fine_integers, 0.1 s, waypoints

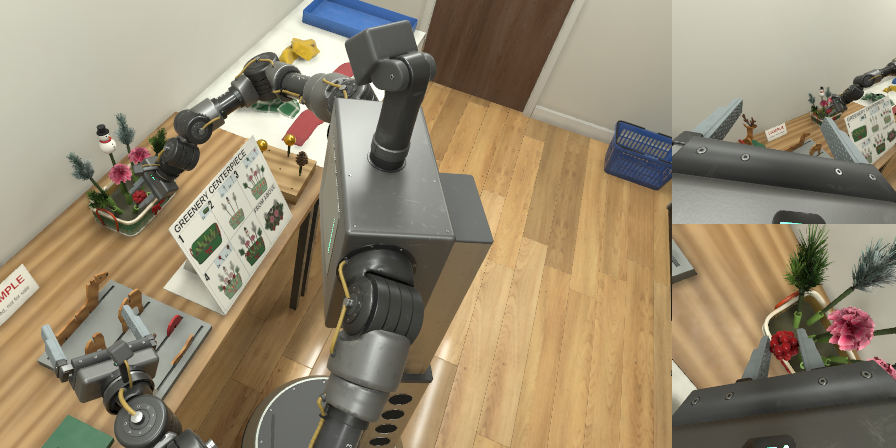R 596 -397 145, 59 -1 -81, 61 -66 45, 36. L 513 246 513, 57 -82 -7, -79 -53 -30, 110. Base. Camera 262 736 1295, -13 -68 -72, -99 5 14
59579,-39686,14525,25099,11415,8199,3630,51276,24554,51322,16312,-11991,17889,11000,0,0,0

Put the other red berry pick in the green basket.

59768,-39896,13725,25092,11420,8202,3161,51337,24530,51334,16310,-11991,17890,11000,-1,-5,-9
